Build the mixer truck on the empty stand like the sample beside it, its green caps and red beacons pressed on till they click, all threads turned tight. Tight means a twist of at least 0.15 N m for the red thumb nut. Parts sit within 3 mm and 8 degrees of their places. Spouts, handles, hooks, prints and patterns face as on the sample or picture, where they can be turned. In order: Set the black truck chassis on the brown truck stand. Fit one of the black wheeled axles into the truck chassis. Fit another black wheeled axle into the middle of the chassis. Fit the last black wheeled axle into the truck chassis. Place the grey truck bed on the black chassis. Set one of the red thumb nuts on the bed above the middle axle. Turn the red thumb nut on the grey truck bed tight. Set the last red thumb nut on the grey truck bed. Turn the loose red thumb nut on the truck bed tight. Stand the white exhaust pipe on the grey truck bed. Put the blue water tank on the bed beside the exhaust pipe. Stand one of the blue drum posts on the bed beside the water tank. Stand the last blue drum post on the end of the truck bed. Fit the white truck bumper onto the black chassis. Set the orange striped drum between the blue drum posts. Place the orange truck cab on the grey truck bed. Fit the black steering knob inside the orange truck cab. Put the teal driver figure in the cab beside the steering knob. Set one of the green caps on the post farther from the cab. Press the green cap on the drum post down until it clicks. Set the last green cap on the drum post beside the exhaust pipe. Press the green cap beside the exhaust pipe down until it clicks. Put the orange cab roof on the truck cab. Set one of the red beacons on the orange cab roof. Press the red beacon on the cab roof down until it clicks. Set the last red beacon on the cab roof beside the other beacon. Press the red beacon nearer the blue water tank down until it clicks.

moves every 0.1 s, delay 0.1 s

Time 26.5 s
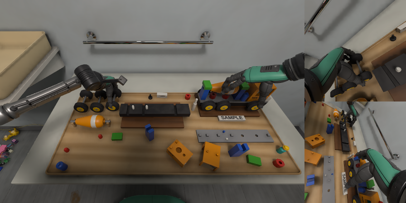C552 R576588323500600500415500553096t515488623i521606624m504606625r487607622l472604602e628537235 L453616353499600500500500400096t516510624i521396625m504397625r487405622l472404607e394564267 E500543

L526460478
L537474470
L540489468499500500500t499452501m501520500e511503510
L537498471e513505510
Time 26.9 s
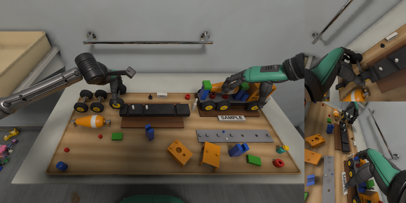C552 R576588323500600501415500553096t515488623i521606624m504606625r487607622l472604602e628537235 L466604344499600500501500400096t515510624i521396625m504397625r487405622l472404607e396563270 E500543

L524507480
L513512489
L504511496
hold
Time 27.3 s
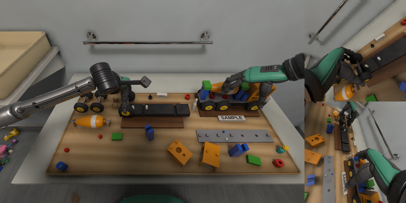C552 R576588323500600501415500553096t515488623i521606624m504606625r487607622l472604602e628537235 L473608338499600499501499400096t514510624i521396625m504397625r487405622l472404607e399565271 E500543

hold
hold
L499500501
L498503502499499500500
L498505502
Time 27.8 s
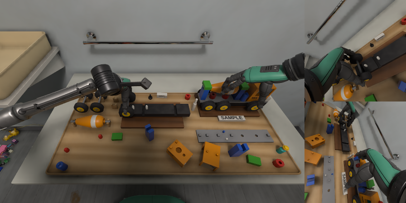C552 R576588323500600501415500553096t515488623i521606624m504606625r487607622l472604602e628537235 L472608338499600499501499400096t514510624i521396625m504397625r487405622l472404607e399566271 E500543

L498505501499499500500
L499505500
L500506500
L500506500t501452501i498527504m500520500
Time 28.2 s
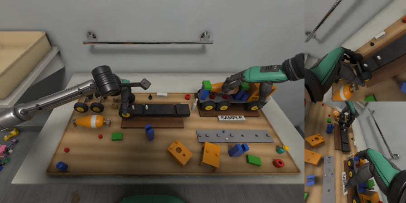C552 R576588323500600501415500553096t515488623i521606624m504606625r487607622l472604602e628537235 L472611339499600498502498400096t514510624i521396625m504397625r487405622l472404607e399566271 E500543

L500506500
L500506500
L500506499
L500505499
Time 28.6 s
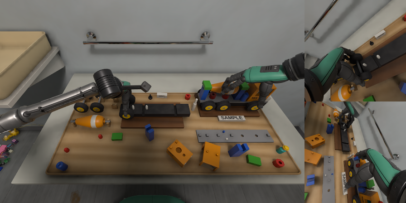C552 R576588323500600501415500553096t515488623i521606624m504606625r487607622l472604602e628537235 L472613339499600498502498400096t515510624i521396625m504397625r487405622l472404607e399567270 E500543

L500505500
L500506500
L500506500
L500506500
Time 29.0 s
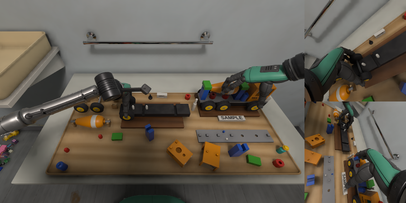C552 R576588323500600501415500553096t515488623i521606624m504606625r487607622l472604602e628537235 L472616339499600498502498400096t515510624i521396625m504397625r487405622l472404607e400568270 E500543

L500505500
L500505500
L500505500
L500505500t502453502i498526504r502504500
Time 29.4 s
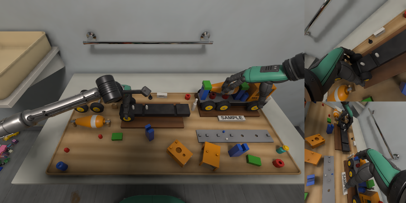C552 R576588323500600501415500553096t515488623i521606624m504606625r487607622l472604602e628537235 L472618339499600498502498400096t515510624i521396625m504397625r487405622l472404607e400569270 E500543

hold
hold
L500500500
Lr502502500
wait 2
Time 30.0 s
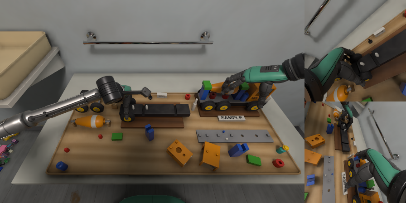C552 R576588323500600501415500553096t515488623i521606624m504606625r487607622l472604602e628537235 L472618339499600498502498400096t515510624i521396625m504397625r487405621l472404607e400569270 E500543

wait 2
L501500499t500474504i499514503m500511501r501501500
Lt500498500i500501500m500501500r501500500
Lt500501500i500499500m500499500r500499500l500499500
Lt500501500i500499500m500499500r500498500l500498499
Lt500501500i500499500m500498500r500497500
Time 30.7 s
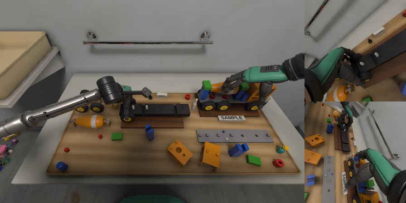C552 R576588323500600501415500553096t515488623i521606624m504606625r487607622l472604602e628537235 L472618338499600498502498400096t515512623i521395624m504396625r487405621l472404607e400569270 E500543

Lt501501500i500498500m500498500r500496500l500496498
Lt501505497i500495497m500493497r501490500l500492496
Li500494496m500495497r501486497l499488493
Lt500502498i500496497m500496498r501488497
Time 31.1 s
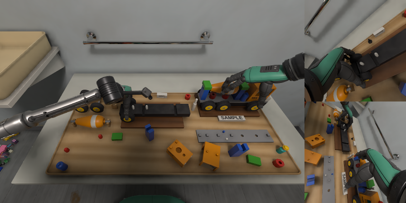C552 R576588323500600501415500553096t515488623i521606624m504606625r487607622l472604602e628537235 L472618338499600498502498400096t516515622i521393624m504393625r487400621l473402606e400569270 E500543

L500499500t499500500i500497498m500499500r500494498l499493496
Ll500496497
Li500497498l500496497
hold
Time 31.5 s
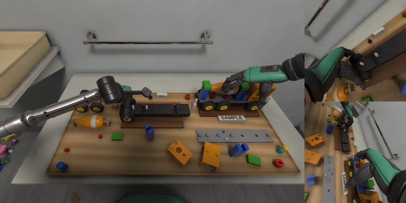C552 R576588323500600501415500553096t515488623i521606624m504606625r487607622l472604602e628537235 L472618339499600498502498400096t515517621i521393624m504389623r488388619l472394601e400569270 E500543

Lt500500499l499497498
hold
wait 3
Ll500498498
hold
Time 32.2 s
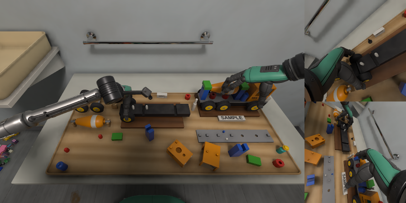C552 R576588323500600501415500553096t515488623i521606624m504606625r487607622l472604602e628537235 L472618339499600498502498400096t515517620i521393624m504389623r488388619l472393600e400569270 E500543

L500496500l500499499
L499487500
L491481504t500503499i501493496m500497498r500497498l499494496
L475481510
L460487516i500494496r500498499l499496497
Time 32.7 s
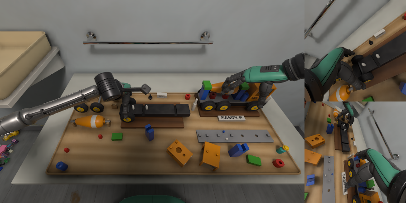C552 R576588323500600501415500553096t515488623i521606624m504606625r487607622l472604602e628537235 L470613340499600498502498400096t515518620i521392623m504387622r488387618l472392600e397566269 E500543

L451492520i500495497l500498499
L448497521i500496497
L448501521501501500500i500496497
L451504520i500496497e485487487
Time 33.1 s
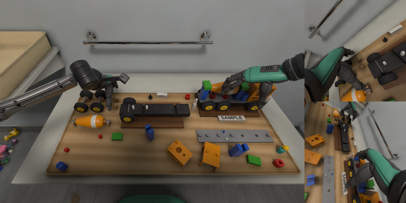C552 R576588323500600501415500553096t515488623i521606624m504606625r487607622l472604602e628537235 L451610347499600498502498400096t515519619i521390623m504386621r488386617l472389598e389561263 E500543

L457508517i500496497
L467511513
L481515507i501496497
L492513503i501496497
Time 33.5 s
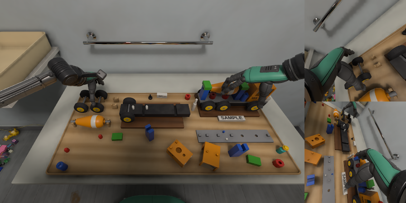C552 R576589323500600501415500553096t515488623i521606624m504606625r487607622l472604602e628537235 L435614353500600499501499400096t515519619i521390623m504386621r488386617l472390598e386559260 E500543

L498508501i500496497
Li500496497
Li500496497
Li500496497
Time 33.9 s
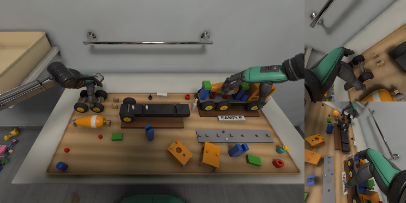C552 R576589323500600501415500553096t515488623i521606624m504606625r487607622l472604602e628537235 L433617354499600499501499400096t515519619i521390623m504386621r488386617l472390598e387560259 E500543

Li500496497
L500506500
L500513500501499500500t500496502i501502501m500502502r500502501l500506504
L500517500t500491504i501508503m500508504r500508504l500509506
L500514500t500487505m500513504r500512504
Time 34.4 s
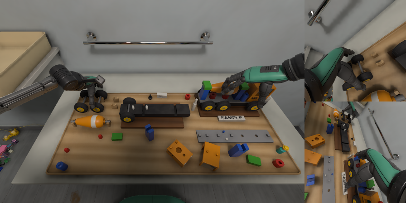C552 R576589323500600501415500553096t515488623i521606624m504606625r487607622l472604602e628537235 L433621354499600500502500400096t515516621i521393624m504388623r488388619l472396602e387561259 E500543

L500508500m500513503r500512503l500504502
Lt500498500i499504501m501500500l500502501
Lt500482503i499514503m500501500
Lt501464502i499522504m500506500
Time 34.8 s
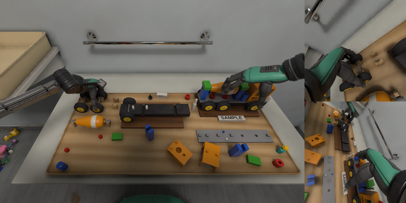C552 R576589323500600501415500553096t515488623i521606624m504606625r487607622l472604602e628537235 L433623354499600500502500400096t515512622i521397625m504395625r488400622l472400604e387562259 E500543

Lt501457501i499526504m500510501
Lt501457501i499527503m500511501r500506501
Lt501453502i499535501m500518501l500504502
Lt501454502l500506503
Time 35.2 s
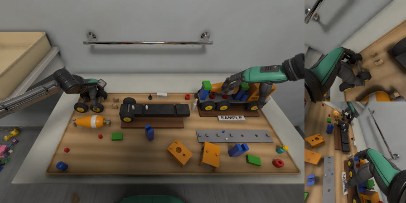C552 R576589323500600501415500553096t515488623i521606624m504606625r487607622l472604602e628537235 L434623354499600500502500400096t515509623i521396625m504396625r487400622l472400605e387562259 E500543

Lt502451501
Li499531500m500514500
hold
hold
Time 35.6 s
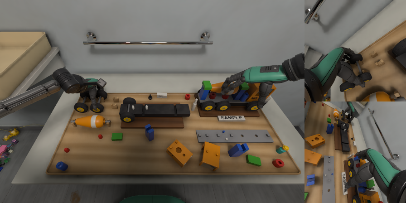C552 R576589323500600501415500553096t515488623i521606624m504606625r487607622l472604602e628537235 L433622354499600500502500400096t514512623i521399624m504398625r487402622l472406607e387562260 E500543

hold
L500493499
L500483499
L501466500
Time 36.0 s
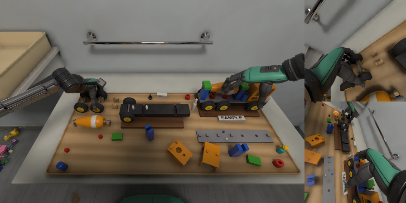C552 R576589323500600500415500553096t515488623i521606624m504606625r487607622l472604602e628537235 L433620354499600500502500400096t515511623i521399624m504398625r487402622l472406607e387561259 E500543

L506456498
L517455495e499487507
L530462491t501450502
L542474488
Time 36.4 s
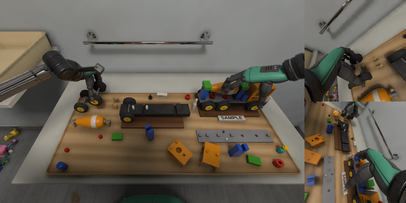C552 R576588323500600501415500553096t515488623i521606624m504606625r487607622l472604602e628537235 L440603352499600500502500400096t515512623i521399624m504398625r487402622l472406607e387557261 E500543

L548484486
L551493485
L552497485
L552499485e525510522
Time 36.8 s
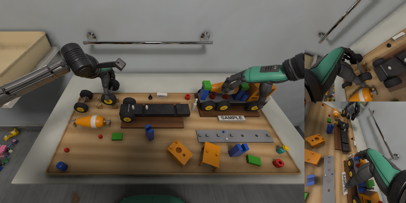C552 R576588323500600501415500553096t515488623i521606624m504606625r487607622l472604602e628537235 L457599347499600500502500400096t515512623i521399624m504398625r487402622l472406607e391559267 E500543

L552500485e528509523
L552502485e531509522
L550505485
L543510487500501500500
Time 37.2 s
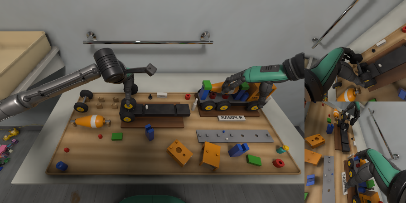C552 R576588323500600501415500553096t515488623i521606624m504606625r487607622l472604602e628537235 L481600341499600500502500400096t515512623i521399624m504398625r487402622l472406607e406564278 E500543

L533516490
L519518494
L507516498
L500510500
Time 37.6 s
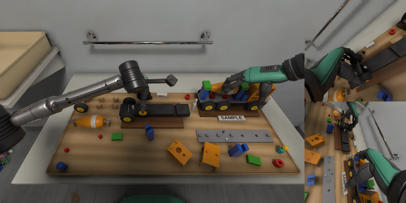C552 R576589323500600501415500553096t515488623i521606624m504606625r487607622l472604602e628537235 L490607338499600500501500400096t515512623i521399624m504398625r487402622l472406607e413568280 E500543

L499504500
hold
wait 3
L499499500
hold
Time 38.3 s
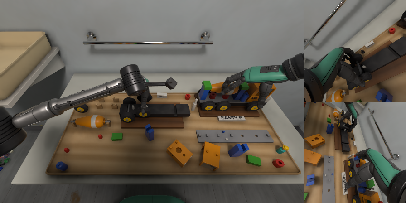C552 R576589323500600501415500553096t515488623i521606624m504606625r487607622l472604602e628537235 L490608339499600500501500400096t515512623i521399624m504398625r487402622l472406607e413569279 E500543

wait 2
L499501500499499500500
L499503501498499500500t501451502i499532501r501503500
L499505502497499500500
L499506502497499500500
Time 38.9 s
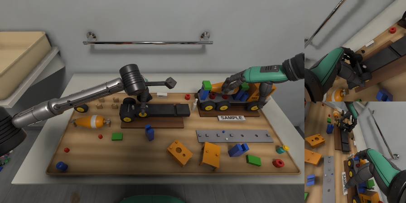C552 R576589323500600501415500553096t515488623i521606624m504606625r487607622l472604602e628537235 L490609339499600498502499400096t515512623i521399624m504398625r487403622l472406607e413569279 E500543

L499506501
L500505500499500500500
L500505499
L500506500
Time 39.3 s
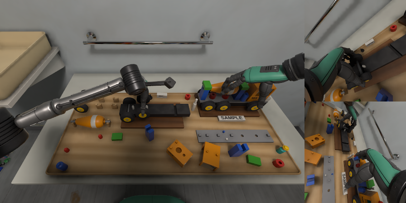C552 R576589323500600501415500553096t515488623i521606624m504606625r487607622l472604602e628537235 L489611339499600495503495400096t515512623i521399624m504398625r487403622l472406607e413570279 E500543

L500506500
L500506500
L500506499
L500506499
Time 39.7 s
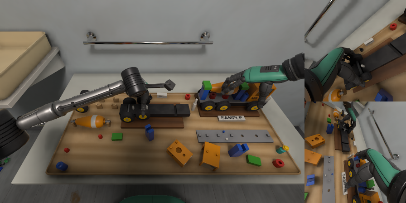C552 R576589323500600501415500553096t515488623i521606624m504606625r487607622l472604602e628537235 L489614339499600495503495400096t515512623i521399624m504398625r487403622l472406607e414571279 E500543

L500505500
L500505500
L500505500
L500506500
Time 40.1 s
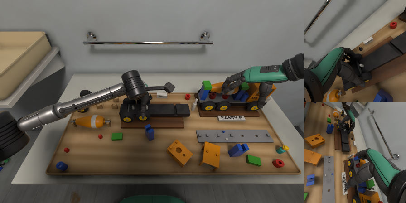C552 R576589323500600501415500553096t515488623i521606624m504606625r487607622l472604602e628537235 L489616339499600495503495400096t515512623i521399624m504398625r487403622l472406607e414571278 E500543

L500506500e499499501
L500506500
L500504500
Lt500452503r501504500
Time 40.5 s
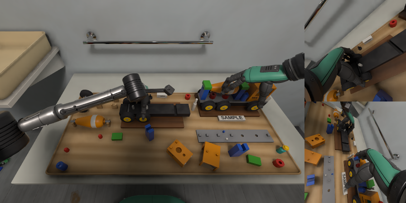C552 R576588323500600500415500553096t515488623i521606624m504606625r487607622l472604602e628537235 L489618339499600495502495400096t515512623i521399624m504399625r487403622l472406607e414571278 E500543

hold
hold
L499501499t500459504i499527502m500511501
L499500499t500483504i500511502m500505501r500501500
Lt501500500i500499500m500499500r500499500
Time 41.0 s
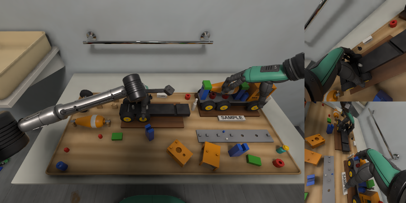C552 R576588323500600501415500553096t515488623i521606624m504606625r487607622l472604602e628537235 L489618339499600496503496400096t514512623i521400624m504399625r488403622l472406607e413571278 E500543

L500500500t500501500i500499500m500499500l500499499
Lt500501500i500498500m500498500r500498500l500498499
Lt500501499i500498500m500498500r500497500l500497499
Lt500503498i500496500m500495500r500494500l499494497
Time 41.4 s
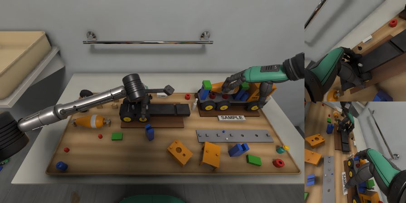C552 R576588323500600501415500553096t515488623i521606624m504606625r487607622l472604602e628537235 L489618339499600495503495400096t514515622i521397624m504397625r487402622l473407608e413571278 E500543

L500498500t500507496i500491497m500493498r500488498l499489494
L499490500t500505497i500494497l500488493
L496481501m500496498r500493497l500490494
L481478504i500497497m500496497r500495497l500492495
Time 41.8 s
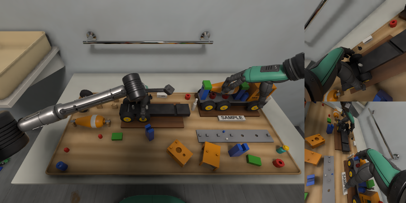C552 R576588323500600501415500553096t515488623i521606624m504606625r487607622l472604602e628537235 L489616339499600495503495400096t515520619i522389622m504390623r487390620l472395601e413570279 E500543

L464482507i500497498m500497498
L450488510501500500500
L446495511e463485479
L445499511e465484477
